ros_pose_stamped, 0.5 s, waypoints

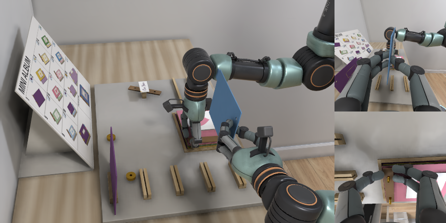R 422 -225 836, 1 1 -100, -1 -100 -1, 16, tips 0 -21 130, 12 12 132, -12 12 132. L 407 13 1057, 7 -99 -9, -99 -6 -8, 0, tips 0 6 145, 12 -6 147, -12 -7 146. Base. Camera 669 601 1554, -17 -79 -59, -98 19 3
right_pose: {position: {x: 0.4222, y: -0.2246, z: 0.8358}, orientation: {x: -1.000, y: 0.003, z: -0.006, w: 0.004}}
right_gripper: {position: 0.0156}
right_thumb: {thumb_x: 0.0000, thumb_y: -0.0207, thumb_z: 0.1297}
right_index: {index_x: 0.0115, index_y: 0.0119, index_z: 0.1317}
right_middle: {middle_x: -0.0115, middle_y: 0.0119, middle_z: 0.1317}
left_pose: {position: {x: 0.4075, y: 0.0126, z: 1.0571}, orientation: {x: 0.518, y: -0.527, z: 0.511, w: 0.438}}
left_gripper: {position: 0.0000}
left_thumb: {thumb_x: 0.0000, thumb_y: 0.0065, thumb_z: 0.1449}
left_index: {index_x: 0.0115, index_y: -0.0060, index_z: 0.1465}
left_middle: {middle_x: -0.0115, middle_y: -0.0072, middle_z: 0.1463}
base: {forward: 0.0000, left: 0.0000, turn_left: 0.000}

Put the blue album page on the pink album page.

right_pose: {position: {x: 0.4223, y: -0.2250, z: 0.8594}, orientation: {x: -1.000, y: 0.003, z: -0.008, w: 0.008}}
right_gripper: {position: 0.0516}
right_thumb: {thumb_x: 0.0000, thumb_y: -0.0374, thumb_z: 0.1346}
right_index: {index_x: 0.0115, index_y: 0.0370, index_z: 0.1367}
right_middle: {middle_x: -0.0115, middle_y: 0.0369, middle_z: 0.1367}
left_pose: {position: {x: 0.4077, y: 0.0125, z: 1.0570}, orientation: {x: 0.518, y: -0.527, z: 0.511, w: 0.438}}
left_thumb: {thumb_x: 0.0000, thumb_y: -0.0154, thumb_z: 0.1317}
left_index: {index_x: 0.0115, index_y: 0.0132, index_z: 0.1363}
left_middle: {middle_x: -0.0115, middle_y: 0.0072, middle_z: 0.1399}
